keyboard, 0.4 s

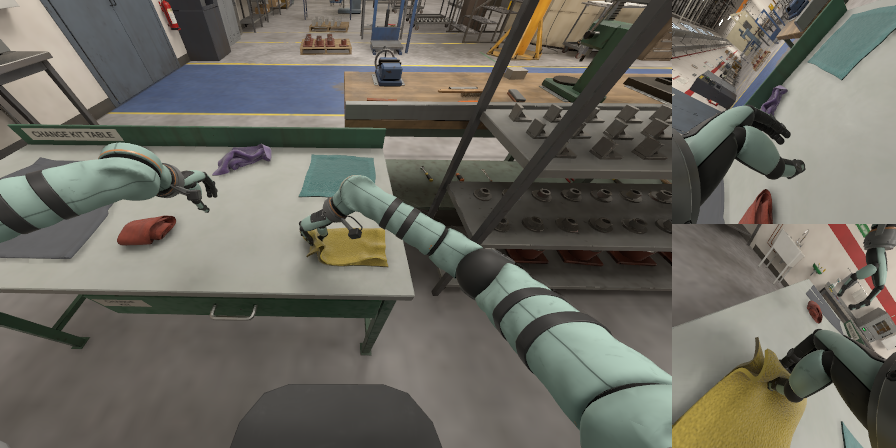R -66 498 366, -10 99 0, -99 -10 -1, 1, tips 11 23 103, 17 36 103, 3 37 105. L -316 386 409, 0 100 9, 0 9 -100, 36, tips 13 -15 105, 17 -64 106, 3 -63 105. Base. Head 0 42. Camera 752, 0 76 65, 100 0 0

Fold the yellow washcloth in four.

R> d3 r4 j1 x1 thumb 0 1 0
